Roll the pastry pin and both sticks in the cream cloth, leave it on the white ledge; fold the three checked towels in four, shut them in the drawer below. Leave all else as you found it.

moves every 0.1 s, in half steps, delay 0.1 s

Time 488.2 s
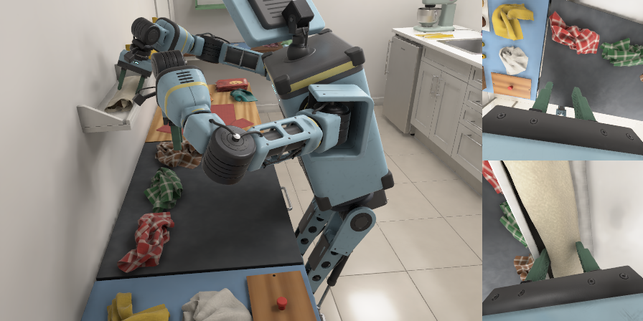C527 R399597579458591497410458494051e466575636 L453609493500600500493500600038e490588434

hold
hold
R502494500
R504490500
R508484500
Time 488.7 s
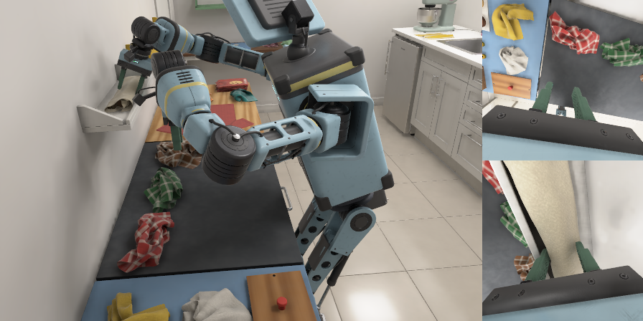C527 R399595579458591497410457494051e467575636 L453609493500600500493500600038e490588434

R510482500500500498503
R510478500
R510476500
R512472502
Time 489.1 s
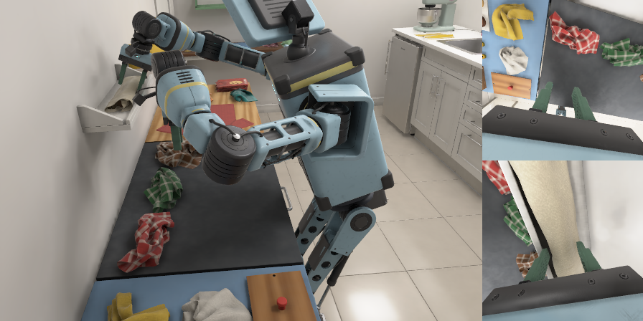C527 R401591579458591497409458494054e467572635 L453609493500600500493500600038e490588434

R514470502
R516472502500502500500
R524474505498504500500
R536474513496508500500
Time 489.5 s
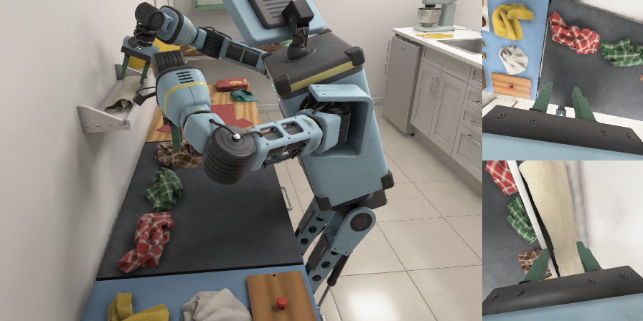C527 R405584579458591497409458496054e468569636 L453609493500600500493500600038e490588434

R545474521496512500497e515488532
R551476527496512500500e525474543
R553480529494512500500e531468551
R547484527494512500500e529478543
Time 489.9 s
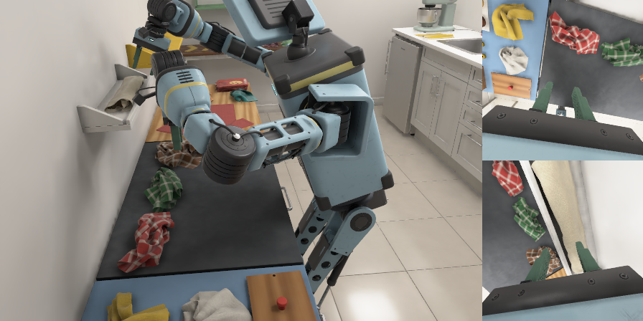C527 R416579585457590497410458505051e474565645 L453609493500600500493500600038e490588434

R535490521496510498500e521484529
R518494510498506498500e514486514
hold
hold
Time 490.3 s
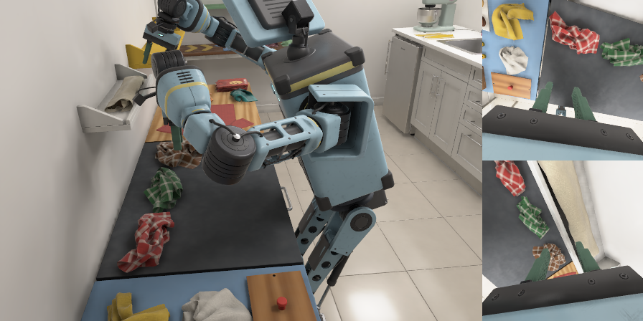C527 R421578588458591498410458511051e477562649 L453609493500600500493500600038e490588434

hold
hold
B499501500
B498503500
B496506500
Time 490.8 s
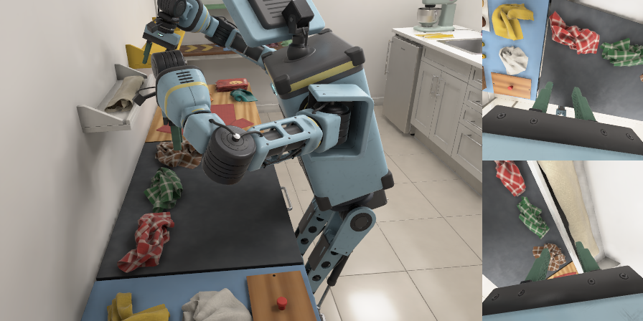C527 R421578588458591498410459511051e477562649 L453609493500600500493500600038e491588433

R502498498 B495507500
B495507500
B496506500
B497505500
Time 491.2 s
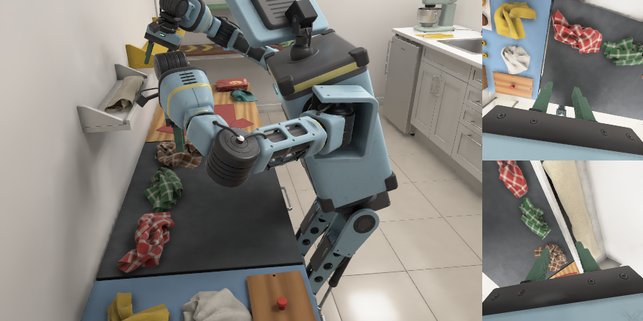C527 R424578584458591498410459511051e479562646 L456609490500600500493500600038e493588430

hold
hold
hold
hold
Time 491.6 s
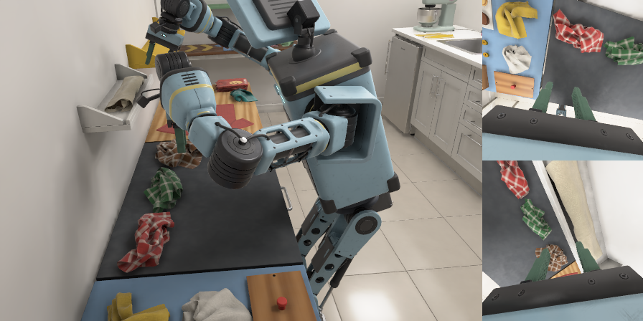C527 R424578584458591498410459511051e480562645 L456609489500600500493500600038e494588430

hold
hold
hold
hold
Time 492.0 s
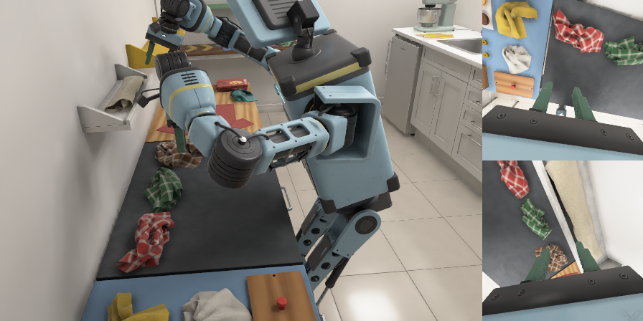C527 R424578584458591498410459511051e480562645 L456609489500600500493500600038e494588430

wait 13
R500502500 L500502500
R498512500e490520498 L498510500e496512500
R496526500500500498500e476546493 L498524500500500498500e492526498
R496540498e468566491 L498538500e488538496
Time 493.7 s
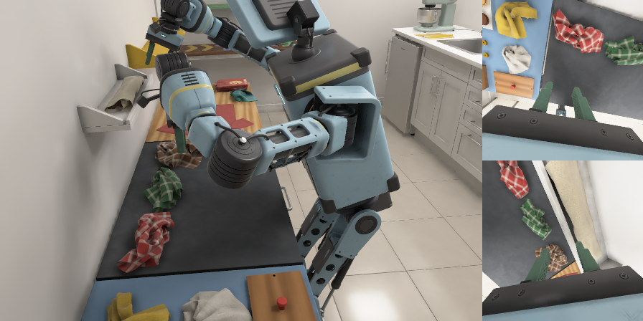C527 R424580584458591498409459511051e477567645 L456611489500600500493500600038e493591429

R496544498500500498500e470572491 L498542500500500498500e488542494
R500550500e472576493 L500548500e488546494
R502550500e474576495 L502550500e490550494
R502548500e478568495 L502546500e492546494
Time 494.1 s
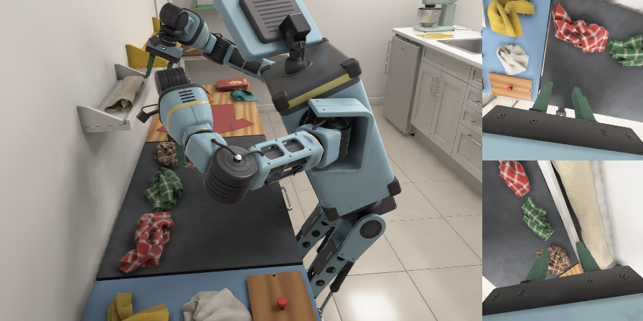C527 R424591584460591498409460511051e471584644 L456622489502600500493500600038e490602428

R500540500e484558496 L500540500e494540496
R500530500e488544496 L500532500e494534496
R500534500e490542498 L500534500e494536496
R502536500e492540500 L502538500e494540498
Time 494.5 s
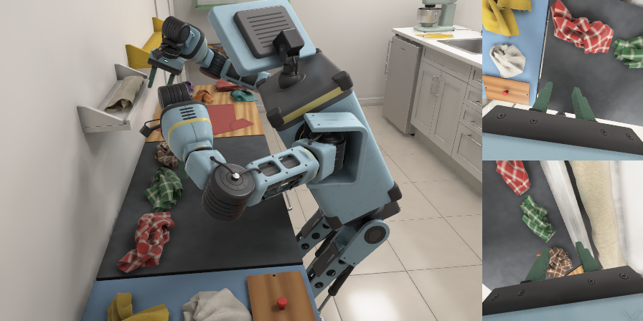C527 R424601584459591498409460511051e468595643 L456631489502600500493500600038e489610427

R502530500e496532502 L500532500e496534498
R500530500e496530502 L500530500500500502500e496532498
R500532500e496532502 L500530500e496532498
R500530500e498530502 L500532500e496532498
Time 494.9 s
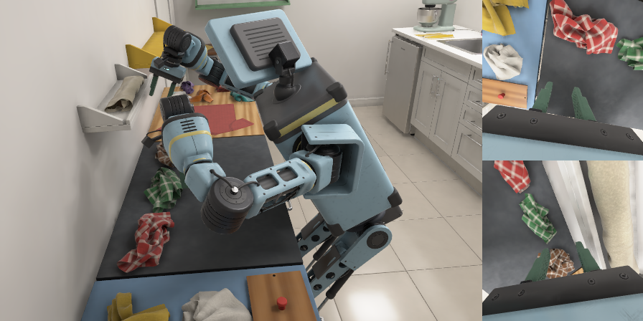C527 R424607584459591498409460511051e467603643 L456638489501600500493500600038e488618427

R502538500500500502500e496536504 L500538500e494538498
R502536500e496536504 L500536500e496538498
R500532500e496532502 L500532500e496532498
R500532500e496532502 L500532500e496534498
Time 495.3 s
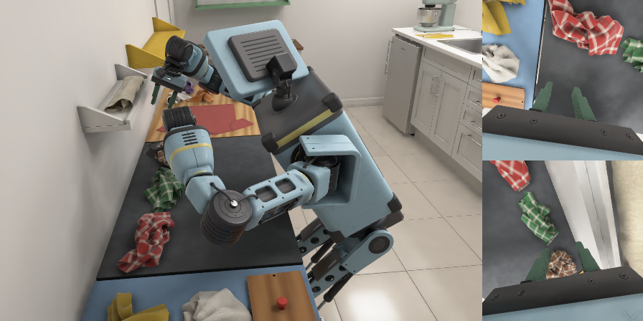C527 R424615584459591498409459511051e466610644 L456645489501600500493500600038e487625426

R500532500e498530502 L500532502e496532498
R500522500e498526500 L500524502500500502500e494530500
R502510500e498516498 L502510500
hold
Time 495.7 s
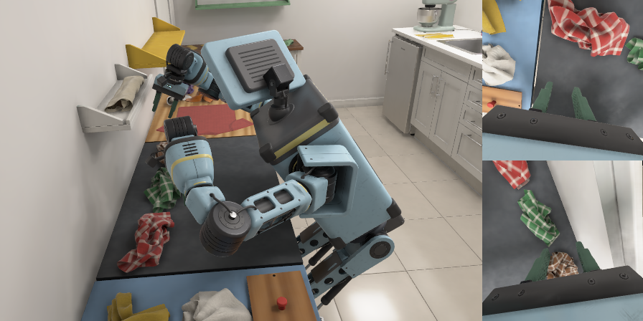C527 R424621584459591498409459511051e465616644 L456652490500600500493500600038e486632426

hold
R500504500500500500500
hold
hold
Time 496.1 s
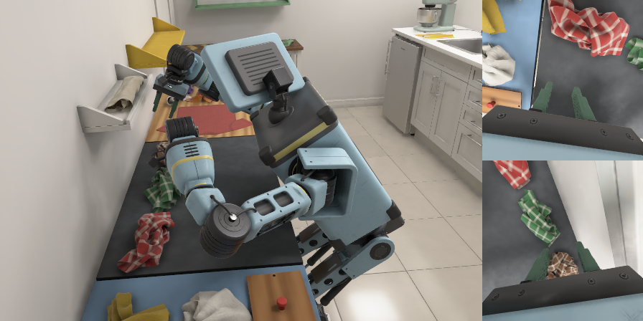C527 R424620584458591498409459511051e465615644 L456651490500600500493500600038e486631426

B495500500
B482500500
B467500500
B455500500
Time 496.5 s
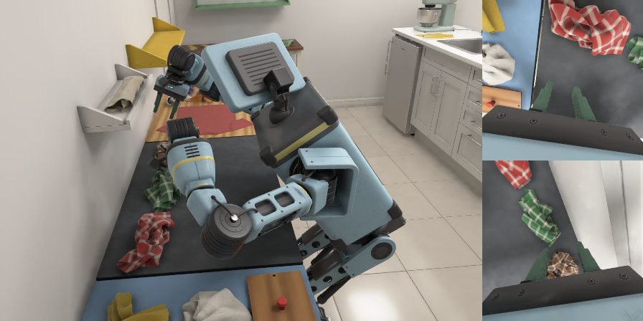C527 R428621584459591498409459511051e473616645 L460652490501600500493500600038e493631427

B451500499
B455500499
B467500500
B483500500
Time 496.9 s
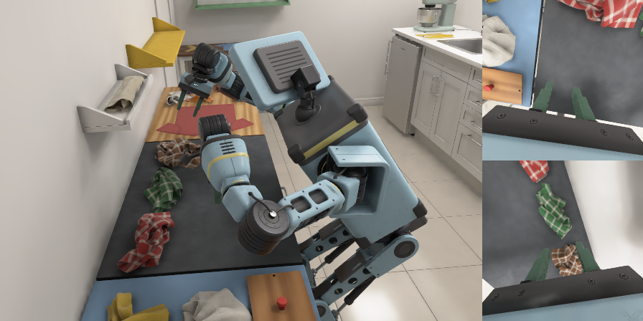C527 R451620586458591498410459511051e492615646 L482651492500600500493500600038e513631428

R492504500 B496502500
B502508500
B502515500
B501521500
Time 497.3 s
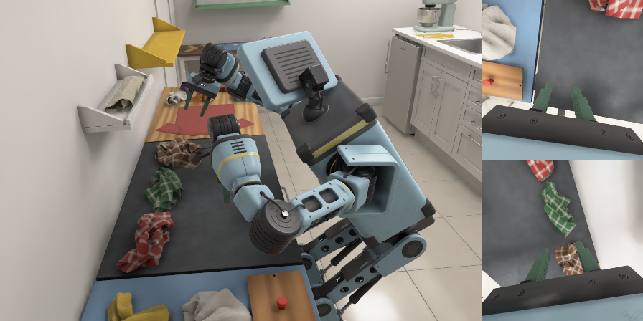C527 R452621584459591497409459511051e493616643 L484651490500600500493500600038e513631425

B500527500
B499530500
B499532500
B499532500
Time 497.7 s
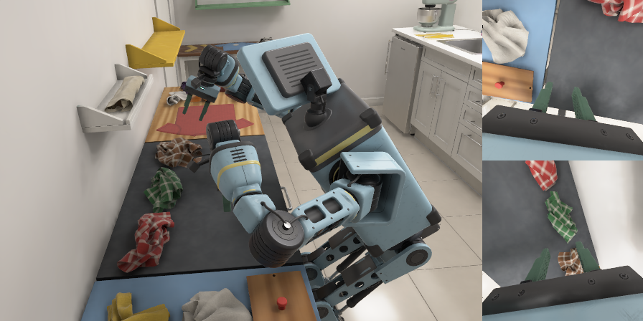C527 R453620572458591498409459511051e494615630 L485651477500600500493500600038e514631412

B500530500
B500526500
B500522500
B500515500
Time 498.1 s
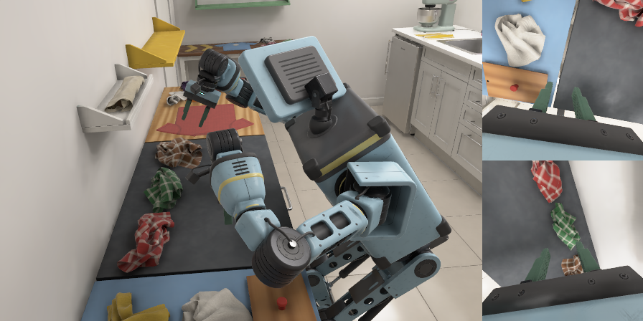C527 R454620558458591498409459511051e495615618 L486651463500600500493500600038e515631400

B500508500
hold
hold
B501495500
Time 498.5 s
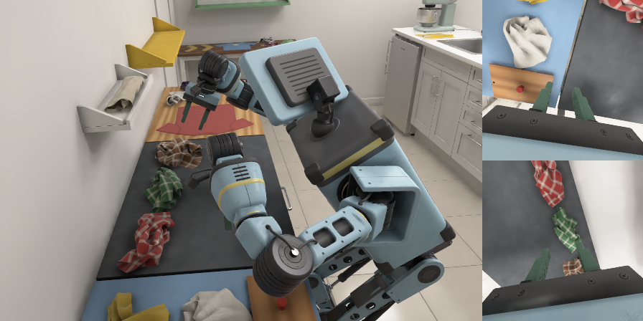C527 R454620556458591498409459511051e495615616 L486651462500600500493500600038e516631398

B501490500
B501492500
hold
hold
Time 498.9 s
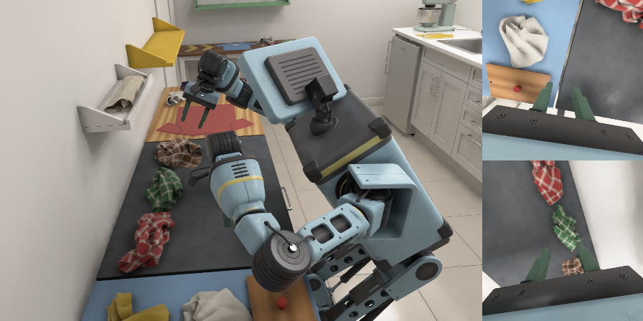C527 R453621560458591497409459511051e495615619 L485651465500600500493500600038e515631401

hold
hold
hold
hold
